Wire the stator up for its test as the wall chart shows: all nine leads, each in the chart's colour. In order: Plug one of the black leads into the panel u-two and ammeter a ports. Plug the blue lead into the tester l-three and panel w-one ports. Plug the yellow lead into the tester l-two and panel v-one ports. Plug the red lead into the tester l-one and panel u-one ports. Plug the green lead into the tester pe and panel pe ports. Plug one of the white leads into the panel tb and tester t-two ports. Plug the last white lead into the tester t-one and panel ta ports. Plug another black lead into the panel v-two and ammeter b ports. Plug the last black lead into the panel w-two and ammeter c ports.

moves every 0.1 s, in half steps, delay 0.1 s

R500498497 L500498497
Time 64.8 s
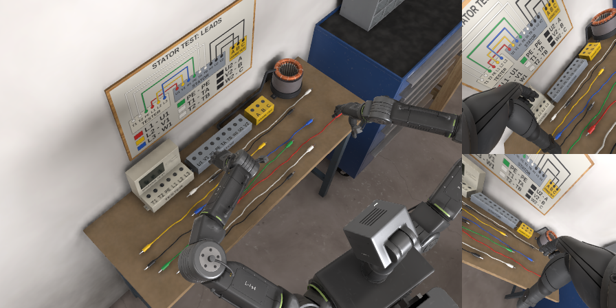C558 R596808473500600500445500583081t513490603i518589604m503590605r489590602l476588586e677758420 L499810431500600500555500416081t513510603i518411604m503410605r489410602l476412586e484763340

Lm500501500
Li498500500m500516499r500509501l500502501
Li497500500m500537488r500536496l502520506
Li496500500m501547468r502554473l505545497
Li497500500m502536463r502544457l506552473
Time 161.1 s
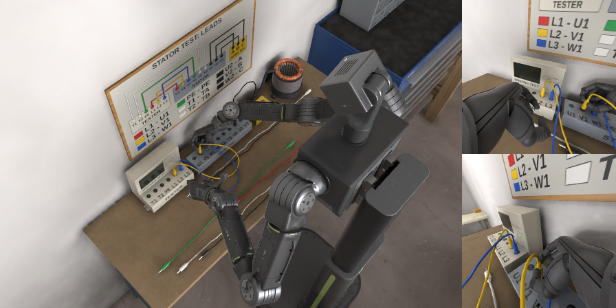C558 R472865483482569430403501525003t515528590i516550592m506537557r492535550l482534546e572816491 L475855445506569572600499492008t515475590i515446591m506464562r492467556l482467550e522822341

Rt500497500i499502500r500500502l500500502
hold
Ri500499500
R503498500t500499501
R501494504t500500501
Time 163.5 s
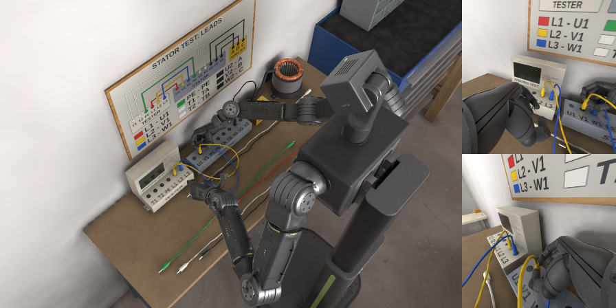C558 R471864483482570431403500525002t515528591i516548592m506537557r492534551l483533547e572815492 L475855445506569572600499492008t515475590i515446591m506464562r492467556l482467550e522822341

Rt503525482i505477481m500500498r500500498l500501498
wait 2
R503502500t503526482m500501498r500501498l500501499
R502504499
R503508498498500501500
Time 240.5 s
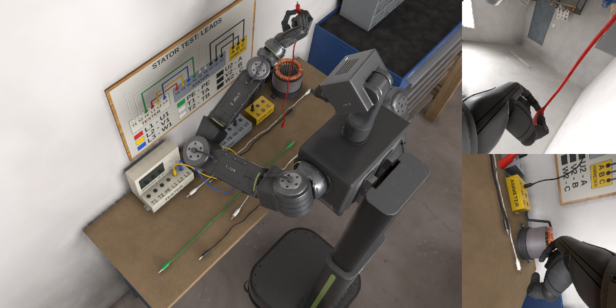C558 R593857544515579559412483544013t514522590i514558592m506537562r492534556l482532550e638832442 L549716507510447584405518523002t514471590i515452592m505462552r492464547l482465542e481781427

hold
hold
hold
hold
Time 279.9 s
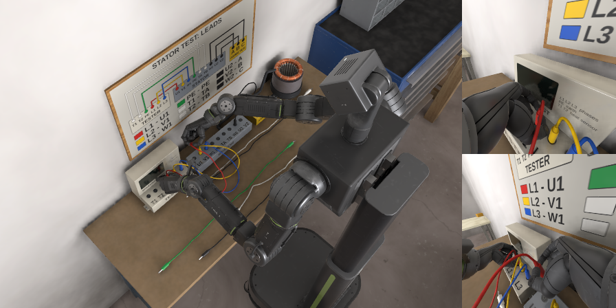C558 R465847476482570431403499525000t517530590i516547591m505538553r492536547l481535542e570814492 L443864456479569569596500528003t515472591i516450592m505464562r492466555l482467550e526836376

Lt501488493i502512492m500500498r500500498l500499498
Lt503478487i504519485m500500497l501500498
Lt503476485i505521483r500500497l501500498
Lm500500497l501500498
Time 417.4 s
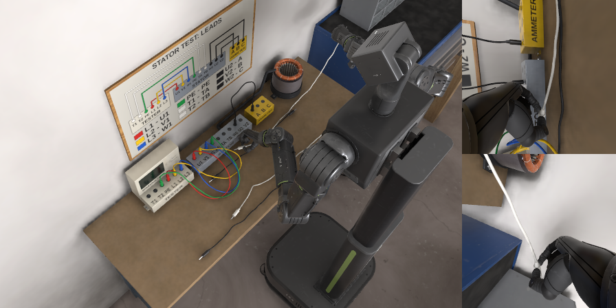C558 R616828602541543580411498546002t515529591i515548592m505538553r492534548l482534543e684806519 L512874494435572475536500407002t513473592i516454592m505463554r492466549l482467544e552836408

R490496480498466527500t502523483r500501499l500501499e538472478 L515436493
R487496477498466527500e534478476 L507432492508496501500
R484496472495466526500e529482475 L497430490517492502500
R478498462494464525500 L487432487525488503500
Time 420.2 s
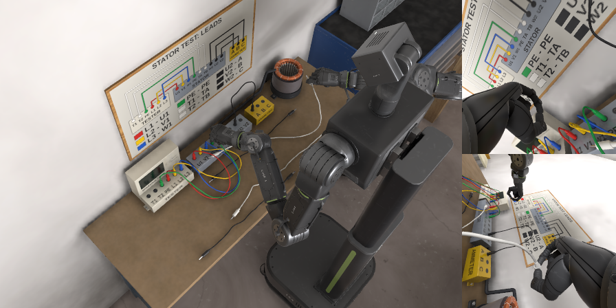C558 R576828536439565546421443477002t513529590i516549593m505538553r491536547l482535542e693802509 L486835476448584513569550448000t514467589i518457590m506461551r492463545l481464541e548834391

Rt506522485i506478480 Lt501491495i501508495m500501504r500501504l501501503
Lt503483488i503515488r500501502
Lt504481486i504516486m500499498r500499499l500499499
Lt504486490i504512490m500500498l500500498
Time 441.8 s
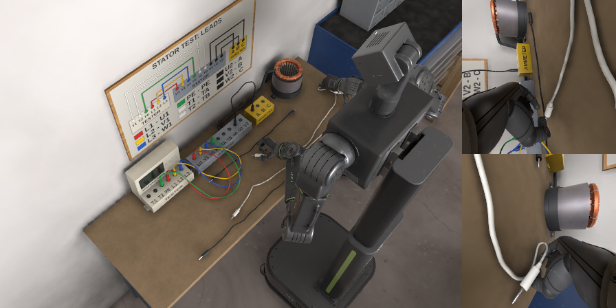C558 R609881575521578559405500532004t514528590i515551591m505537559r491535552l482533547e679820503 L529876486431572492511500401008t515476590i515446592m505463563r492466556l482467550e554836392

R500480497t500497500i499504500m500500502r500500502
R500474497i499500500l500500502
R500474497i500498500
Rr500500501
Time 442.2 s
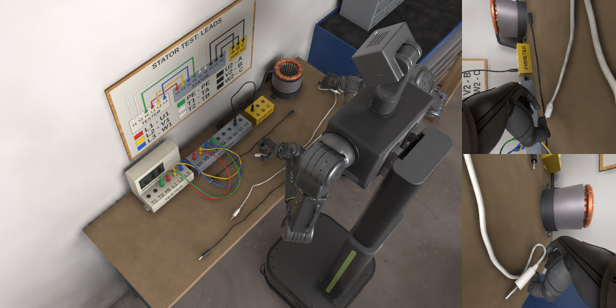C558 R609878575521578559405500532012t514523591i514558591m505537562r491535554l482533549e680818504 L529876486431572492511500401008t515476590i515446592m505463563r492466556l482467550e554836392

hold
Ri500499500
Rr500499501
hold
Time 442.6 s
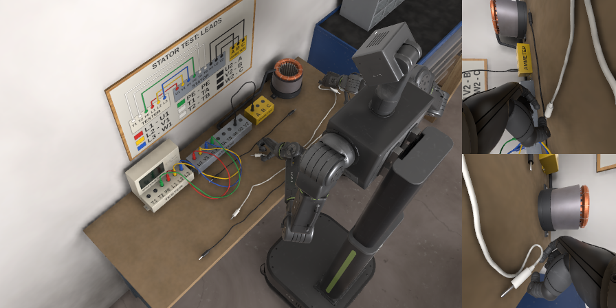C558 R609876575521578559405500532011t514523591i514556592m505537562r491535554l482533550e681818504 L529876486431572492511500401008t515476590i515446592m505463563r492466556l482467550e554836392

hold
L500514503
L498528507
L498534507
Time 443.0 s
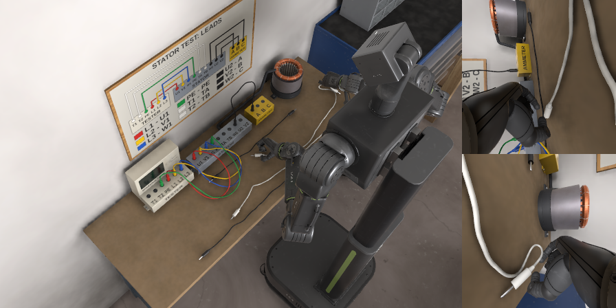C558 R609876575521578559405500532011t514523591i514556592m505537562r491534555l482533550e681818504 L529877487431572492511500401008t515476590i515446592m505463563r492466556l482467550e554836393

L500528503
L500518500
hold
hold
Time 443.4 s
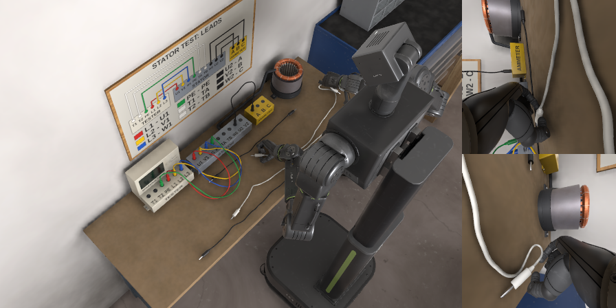C558 R609876575521578559405500532011t514523591i514556592m505537562r491534555l482533550e681818504 L529882488431572492511500401008t514476590i515447592m505463563r492466556l482467550e555836394

Li500499500
hold
R500498500 Lt500497500i500502500
L500498497t500495500i500504500
L500494497
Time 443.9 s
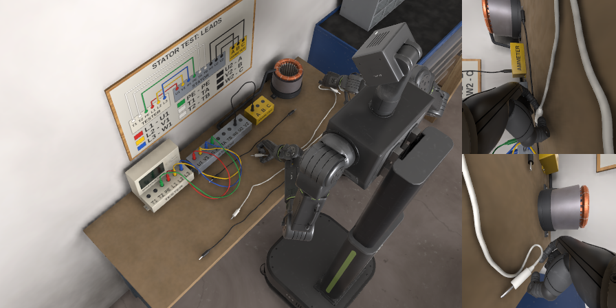C558 R609876575521578559405500532011t514523591i514556592m505537562r491534555l482533550e681818504 L529882488431572493511500401007t514474590i515446591m505463563r492466556l482467550e555836394

R499498498 Li501505500
L499494498i501505500
L500490497t501495497i501508496m500500499r500500499l500500499
L500480497t502486491i503515489m500500497r500500497l501500498
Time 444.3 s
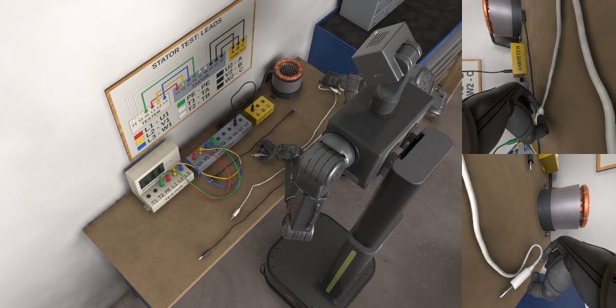C558 R609876575521578559405500532011t514523591i514556592m505537562r491534555l482533550e681818504 L529881488431572492511500401002t514472590i515451592m505463563r492466556l482467550e555836394

L503470500t504479485i505519483
L505466504i505519485m500500497l501500498
L505474504t504477485i505522484m500500497r500500498l501500498
Li505522483r500500498
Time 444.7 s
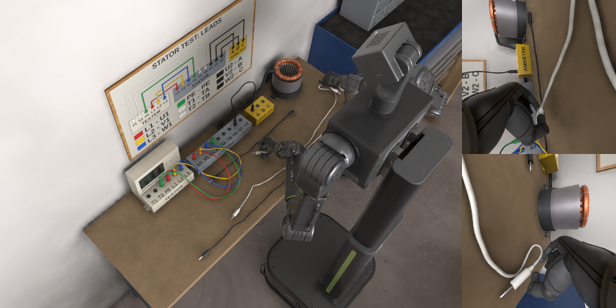C558 R609876575521578559405500532011t514523591i514556592m505537562r491534555l482533550e681818504 L529877488431572492511500401002t515471590i515451592m505463560r492466553l483467548e555836394

Lm500500497r500500498l500500498
hold
Lt502477483m500500497r500500498l500500498
hold
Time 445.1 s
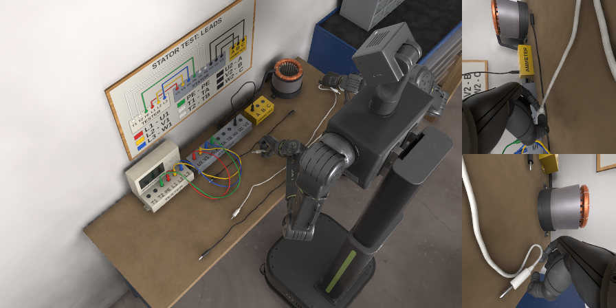C558 R609876575521578559405500532011t514523591i514556592m505537562r491534555l482533550e681818504 L530875488431572492511500401001t516471591i515451592m505463556r492467551l482467546e555836394

L498510497
L496520495m500499498r500499498l500499499
L496528495
L496528495
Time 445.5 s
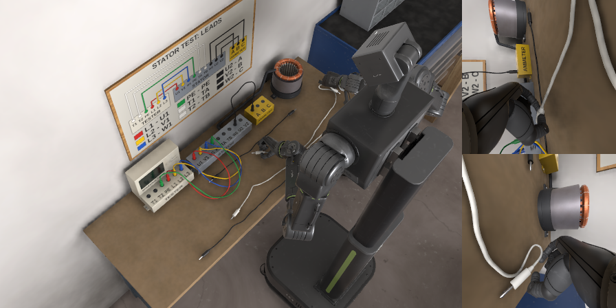C558 R609876575521578559405500532011t514523591i514556592m505537562r491534555l482533550e681818504 L530877488431572492511500401001t515471591i515451592m505463554r492467549l482467544e555836394

L498520494
hold
Lr499499499l500499499
hold
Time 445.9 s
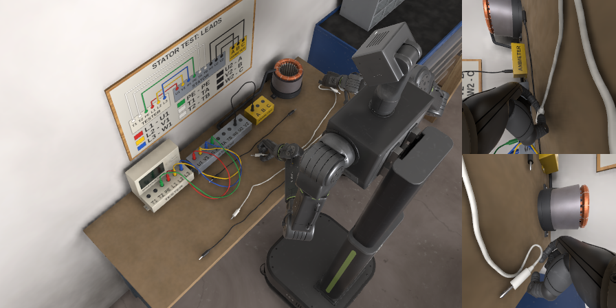C558 R609876575521578559405500532011t514523591i514556592m505537562r491534555l482533550e681818504 L529881488431572492511500401002t515471591i515451592m505462553r492465548l482466543e555836394

hold
Lt501487493i502513492
Lt501500500i500501500r501501501l500501501
L499498498t500501500i499499500
Lt500502500i498498500
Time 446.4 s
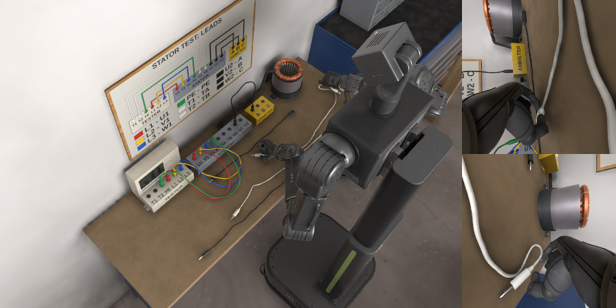C558 R609876575521578559405500532011t514523591i514556592m505537562r491534555l482533550e681818504 L529881488431572492511500401002t515471591i516451593m505462553r492466548l482466543e555836394

Lt500502500i499497500
Lt500503500i500497500
Lt500505500i500494499m500501504r500500502l500500501
Li500496499m500500505r499499504l500501503
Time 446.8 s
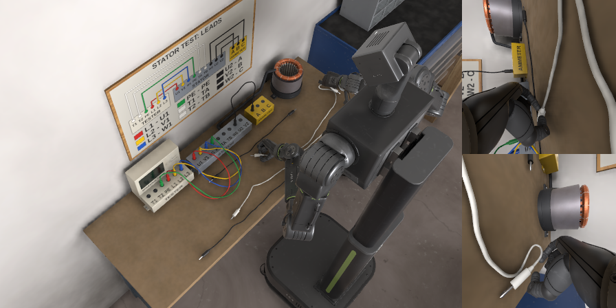C558 R609876575521578559405500532011t514523591i514556592m505537562r491534555l482533550e681818504 L529881488431572492511500401007t515474591i515448593m505462553r492466548l482466544e555836394

Lm500500505r499500504
Lm500500505
Lm500500504r500500502l501500501
Lt500499500m500501504r500500502l501500501
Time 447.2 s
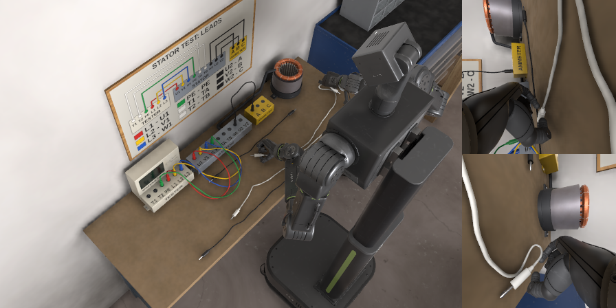C558 R609876575521578559405500532011t514523591i514556592m505537562r491534555l482533550e681818504 L529881488431572492511500401011t515478591i515444592m505463558r491466552l482467547e555836394

L502494499l501500501
L500486497r500500502l500500501
L500478497l500500502
L500474497
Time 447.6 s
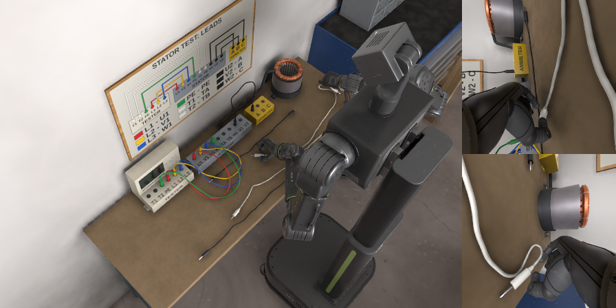C558 R609876575521578559405500532011t514523591i514556592m505537562r491534555l482533550e681818504 L529880488431572492511500401010t515477591i515444592m505464562r492466554l482467548e555836394

L499478498
hold
L499494498
hold
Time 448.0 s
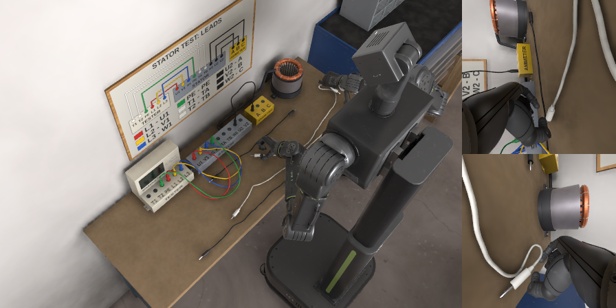C558 R609876575521578559405500532011t514523591i514556592m505537562r491534555l482533550e681818504 L529876488431572492511500401010t515477591i515444592m505464562r492466555l482467550e555836394

hold
hold
L498514497
L495528496
L495534496
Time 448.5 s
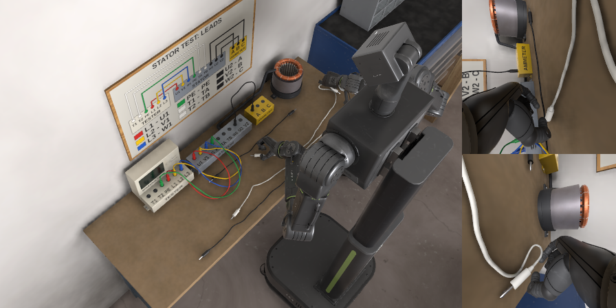C558 R609876575521578559405500532011t514523591i514556592m505537562r491534555l482533550e681818504 L529877488431572492511500401010t515477591i515444592m505464562r492466555l482467550e555836394

L498530497
L500520497
hold
L500504497
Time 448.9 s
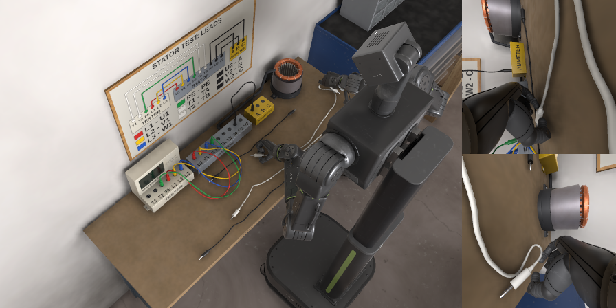C558 R609876575521578559405500532011t514523591i514556592m505537562r491534555l482533550e681818504 L528882488431572492511500401010t514477590i515444592m505464562r492466555l482467550e555836394

hold
Lt501501500
Lt500498500i500503500
L500500497t501496500i501505500
L500496497
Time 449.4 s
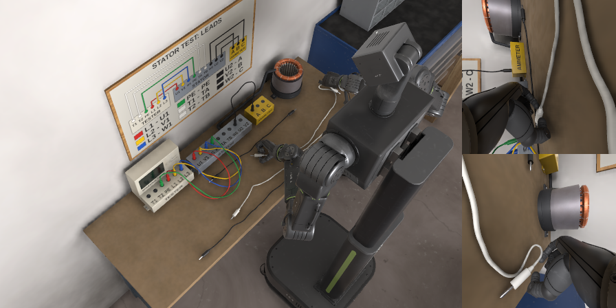C558 R609876575521578559405500532011t514523591i514556592m505537562r491534555l482533550e681818504 L528882488431572492511500401010t514476590i514445592m505464562r492466555l482467550e555836394

L500494497i501505500
Lt500498500i500505500
L499488498i500505500
L499480498t500503500i501505500e492498499
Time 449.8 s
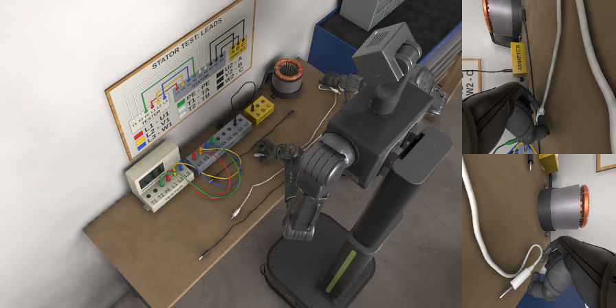C558 R609876575521578559405500532011t514523591i514556592m505537562r491534555l482533550e681818504 L528881488431572492511500401003t515472590i515450592m505464562r492466555l482467550e555836394

L503470500t500499499i501504498e493500501
L505466504t501491495i502508494m500500498r500500498l500499498
L505474504t501488494i501508494m500500497l501500498
Lt501487494i501510494r500500497l501500498
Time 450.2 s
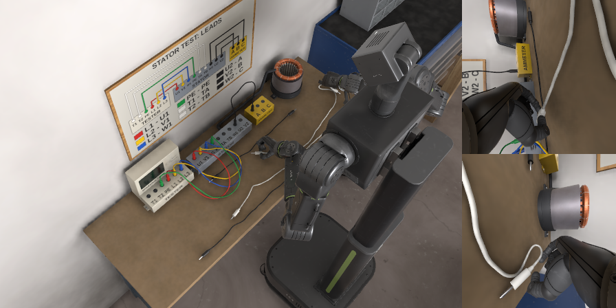C558 R609876575521578559405500532011t514523591i514556592m505537562r491534555l482533550e681818504 L529877488431572492511500401002t515473590i516453591m505464562r492466555l482467549e554836394

Lm500500497l501500498
Li501511494m500500497r500500498
Lr500500498l500500498
Lt503488494m500500497r500500498l500500498
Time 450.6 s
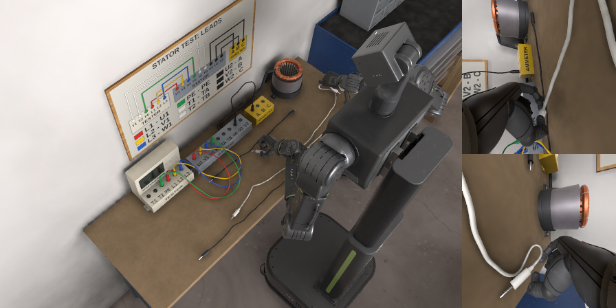C558 R609876575521578559405500532011t514523591i514556592m505537562r491534555l482533550e681818504 L529875489431572492511500401001t513472590i521453592m505464557r492466552l483467546e554836395

hold
Lt504488494m500500497r500500498l500499498
L500500497
L499508496
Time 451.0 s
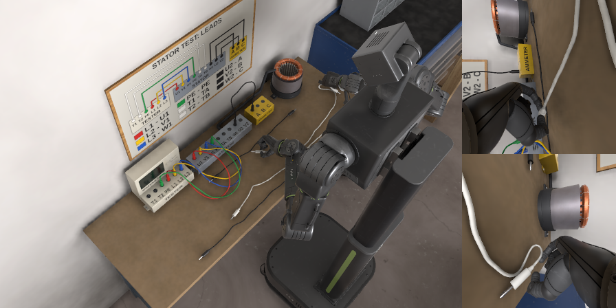C558 R609876575521578559405500532011t514523591i514556592m505537562r491534555l482533550e681818504 L529875489431572492511500401001t514472590i519453592m506464555r492466550l482467544e554836395

L498520494m500499499r500499498l500499499
L497528492
L495530494
L496520495
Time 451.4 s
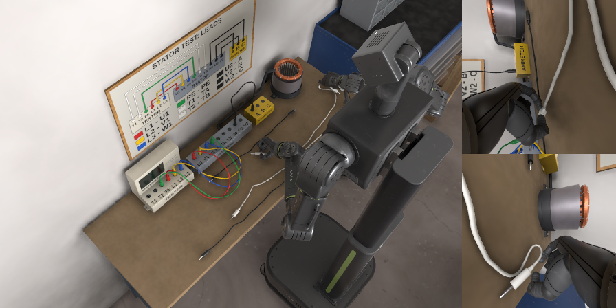C558 R609876575521578559405500532011t514523591i514556592m505537562r491534555l482533550e681818504 L529879488431572492511500401001t515472590i519453592m505463553r492465548l482465543e555836394

hold
Lt504488494i499512493r499499499
Lt504486492i499514491
Li500513491m500499499
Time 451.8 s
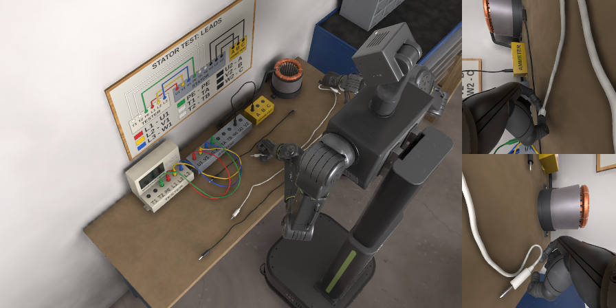C558 R609876575521578559405500532011t514523591i514556592m505537562r491534555l482533550e681818504 L528881488431572492511500401002t515472591i517453592m505463553r491465547l482465543e554836394

Lt504486492i502511493
Lt503488493i502510494
Lt501495498i500504498m500501500
Lt500501500i500499500m500501501
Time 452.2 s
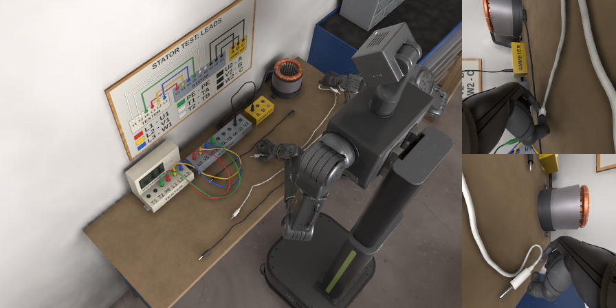C558 R609876575521578559405500532011t514523591i514556592m505537562r491534555l482533550e681818504 L528880488431572492511500401002t516472591i515453592m505462552r491464547l482465543e554836394

Lt500502500
Lt500503500i500498500
Lt500503500i500497500
Lt499505500i499494500m500500501r500500501l500500501
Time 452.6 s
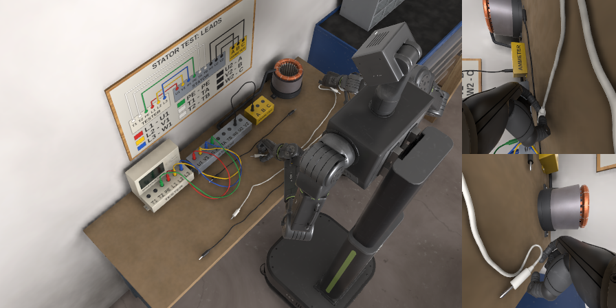C558 R609876575521578559405500532011t514523591i514556592m505537562r491534555l482533550e681818504 L528881488431572492511500401005t516475591i516452592m505463553r491464547l482465543e554836394

Li499493500m500501505r500500503l500500502
Lt499501500m500501506r500501503l500501502
Lm500501506r500502505l501502505
Lm500500505r500501503l500501503
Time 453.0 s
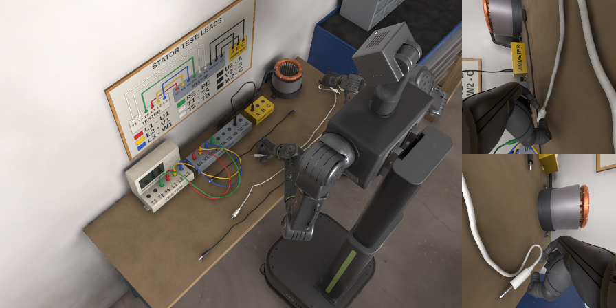C558 R609876575521578559405500532011t514523591i514556592m505537562r491534555l482533550e681818504 L528881488431572492511500401012t515478591i515445592m505464557r491465549l482465544e554836394

Lr500500503
L499498498r500500502l500500501
L499490498
L499482498r500500502l501500501
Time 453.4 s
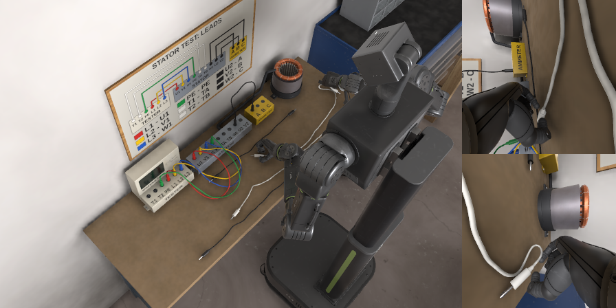C558 R609876575521578559405500532011t514523591i514556592m505537562r491534555l482533550e681818504 L528880488431572492511500401011t514477591i514444592m505464562r491466554l481467548e554836394

L500476497l501500501
L500476497l500500501
L500482497l500500501
hold
